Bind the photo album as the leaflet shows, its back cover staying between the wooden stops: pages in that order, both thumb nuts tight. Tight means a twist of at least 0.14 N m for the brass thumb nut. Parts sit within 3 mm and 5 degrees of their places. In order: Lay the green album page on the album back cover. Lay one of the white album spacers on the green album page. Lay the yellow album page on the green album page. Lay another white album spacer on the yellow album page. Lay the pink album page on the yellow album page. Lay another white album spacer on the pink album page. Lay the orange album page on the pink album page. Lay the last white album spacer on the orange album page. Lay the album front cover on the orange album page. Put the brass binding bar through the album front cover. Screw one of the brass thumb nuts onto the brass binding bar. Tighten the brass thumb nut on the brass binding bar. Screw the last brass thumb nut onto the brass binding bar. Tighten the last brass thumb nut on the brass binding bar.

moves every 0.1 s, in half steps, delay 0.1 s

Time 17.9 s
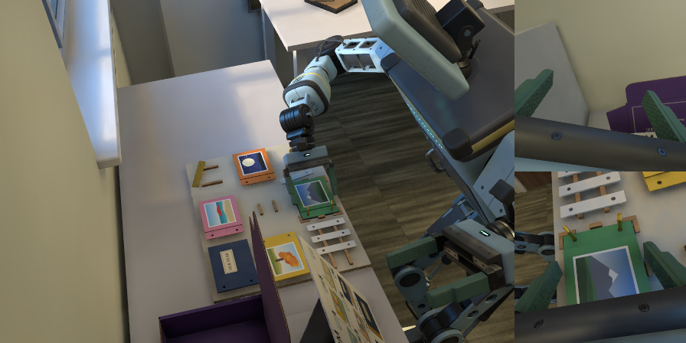C541 R519763516516568429402500478102e541722625 L536654366405507471477543587110e616720360

R504450476
R509458456502500500504
R513478434
R515496422
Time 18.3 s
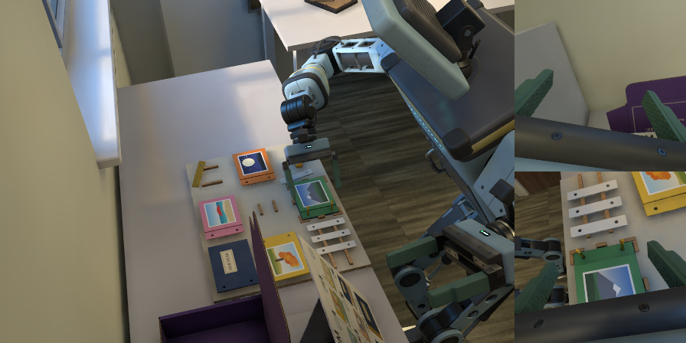C541 R520753509516569429402500478110e535724618 L536654366405507471477543587110e616720360

R513504430
R511504448e471516453
R507504470e482506474
R502502488500500502500e492502486
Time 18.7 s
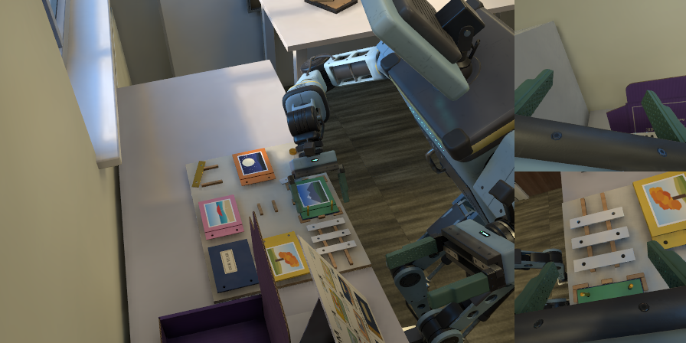C541 R523754496516569429402500478110e529729608 L536654366405507471477543587110e616719360

Re500504496
R502500500500500500500
hold
hold
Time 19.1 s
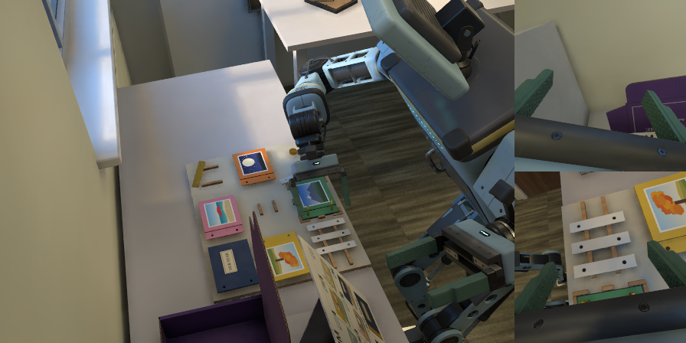C541 R523754495516569429402500478110e529730608 L536654366405507471477543587110e616720360

R500506498
R500512496
R502522494
R504530494
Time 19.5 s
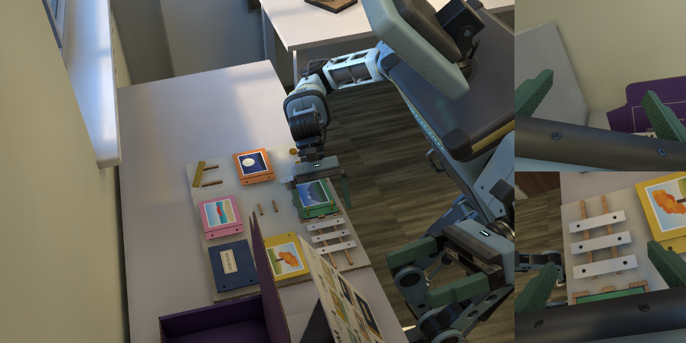C541 R523757494516569429402500478110e529731607 L536654366405507471477543587110e616720360

R504534494
R502532494
R502526496
R502520498
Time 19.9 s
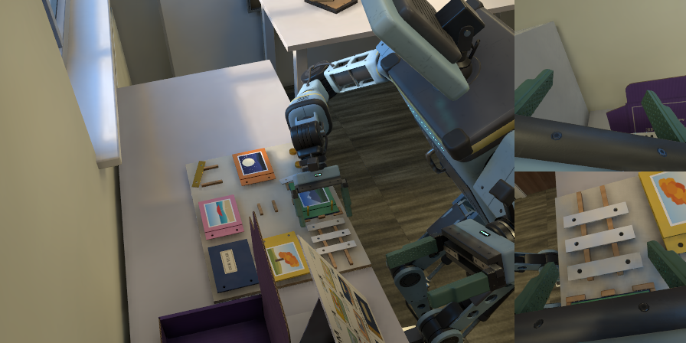C541 R524763493516569429402500478110e531734607 L536654366405507471477543587110e616720360

R500514500
R500508500500500500493
hold
R500500500500500500493
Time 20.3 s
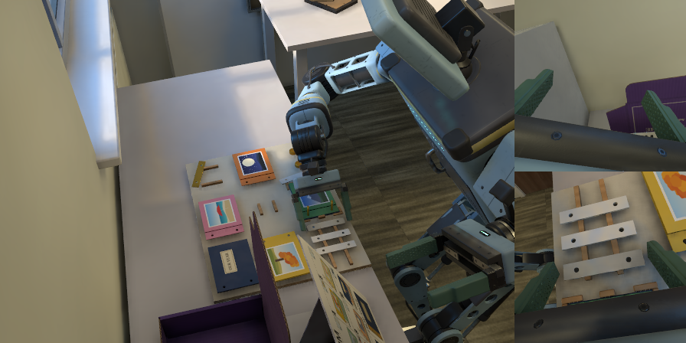C541 R524765493516569429402500478103e531735607 L536654366405507471477543587110e616720360

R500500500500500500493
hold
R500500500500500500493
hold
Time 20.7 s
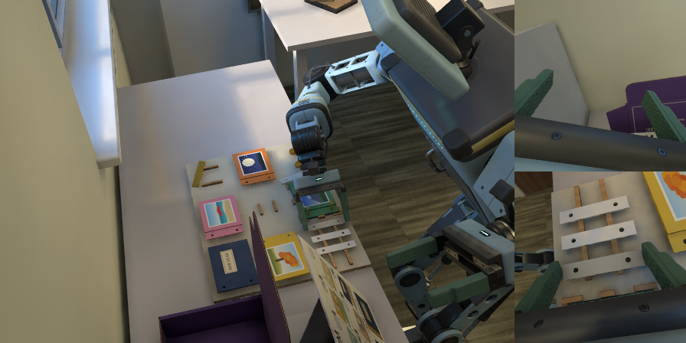C541 R524765493516569429402500478098e531735607 L536654366405507471477543587110e616720360

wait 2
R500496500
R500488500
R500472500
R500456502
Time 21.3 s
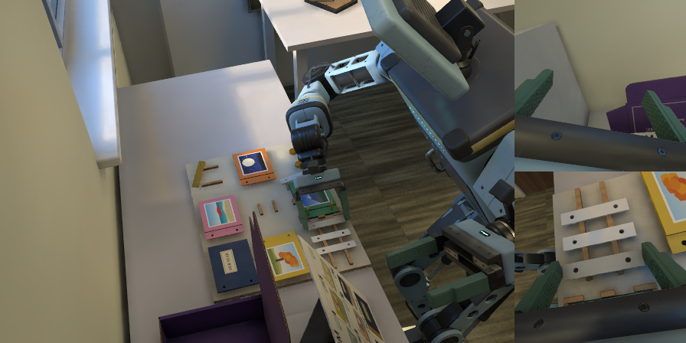C541 R524762493516569429402500478098e531734607 L536654366405507471477543587110e616720360

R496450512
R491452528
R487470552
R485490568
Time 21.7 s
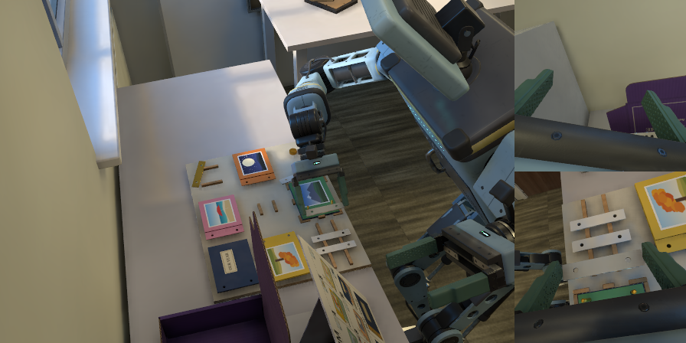C541 R522753499515569430402500479098e531728612 L536654366405507471477543587110e616720360

R487504566
R489510552e527470543
R491508530
R496504514
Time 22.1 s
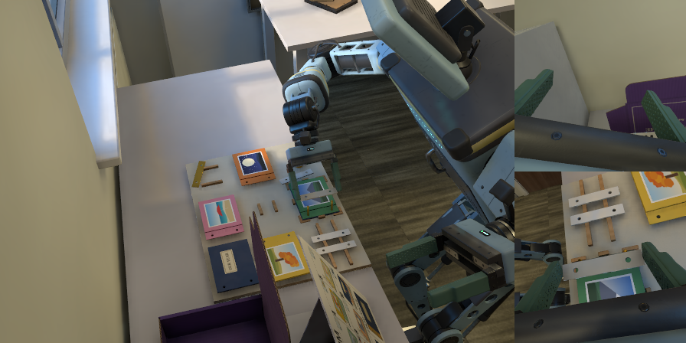C541 R520754510516569429402500478098e537722621 L536654366405507471477543587110e616720360

hold
R500500502
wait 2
R500502496502500500490
R502504490504500502500
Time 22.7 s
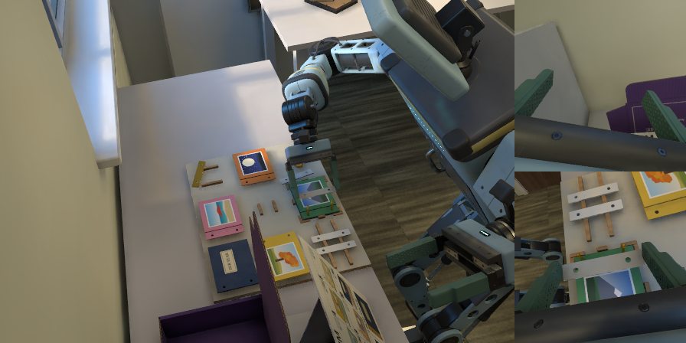C541 R520754511516569430402500478098e537722621 L536654366405507471477543587110e616720360

R502504482508500504500
R504506476510500504500
R506508476510500504500
R504510480510500502500
